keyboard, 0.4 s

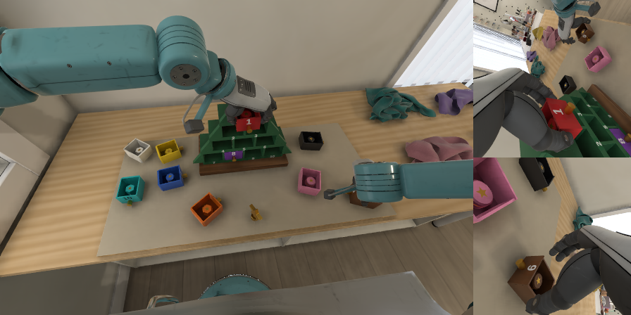R 359 480 245, 45 88 -13, 28 0 96, 76, tips 15 1 125, 21 92 125, 5 92 126. L 28 307 337, -2 92 39, -99 2 -12, 53, tips 15 -13 124, 21 -81 125, 4 -82 125. Base. Camera 1312, 0 81 59, 100 0 0

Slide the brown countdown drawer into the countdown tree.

L> a1 w4 x15 thumb 0 -1 -1 index -1 1 0
